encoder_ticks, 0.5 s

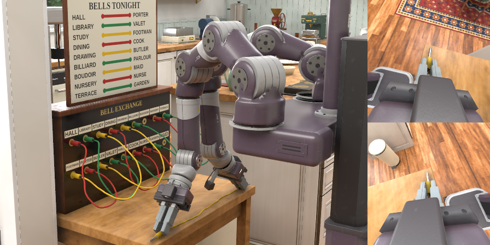R joints -22 68 31 88 113 -42 10, 318 -232 19, -9 -70 -71, -99 13 0, 13. L joints -24 59 49 74 118 -44 2, 319 223 20, -7 71 -70, 100 9 -1, 13. Torso joints 828. Base. Camera -532 1380 646, 55 -81 -22, -83 -56 1
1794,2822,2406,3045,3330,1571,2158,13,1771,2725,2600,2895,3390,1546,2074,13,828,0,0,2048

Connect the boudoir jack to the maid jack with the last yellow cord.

1785,2750,2428,3107,3301,1575,2178,0,1763,2648,2620,2958,3375,1549,2082,0,828,0,0,2048
